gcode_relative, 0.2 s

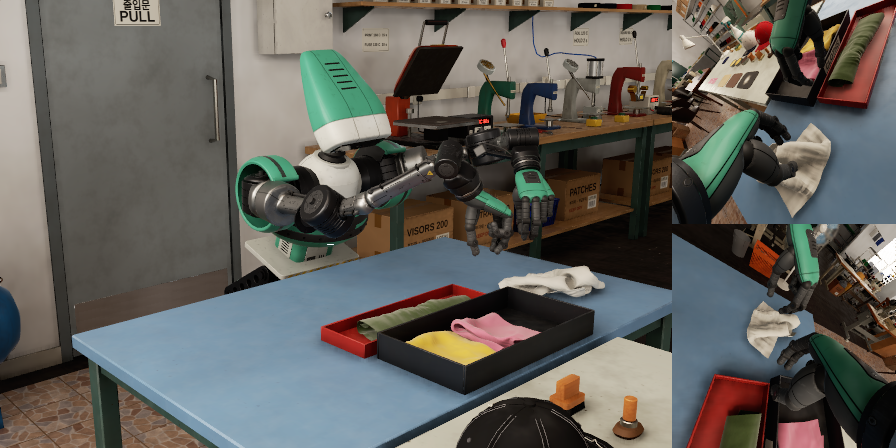R 704 -84 128, -1 0 -100, 30 95 0, 32, tips 15 23 124, 24 70 125, 6 70 125, -10 40 66, -21 39 60. L 680 84 130, 0 -2 -100, -79 61 -1, 34, tips 15 -23 124, 23 -72 126, 6 -71 125, -10 -41 66, -21 -39 59. Base. Camera 1670 -1332 555, -73 64 -23, 66 75 -1

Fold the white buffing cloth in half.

T1 G91 G1 X0.0 Y0.0 Z0.0 A0.0 B0.0 C0.0 S32.3
T2 G91 G1 X0.0 Y0.0 Z0.0 A0.0 B0.0 C0.0 S33.6
M100 (base) -0.2 10.6 0.0
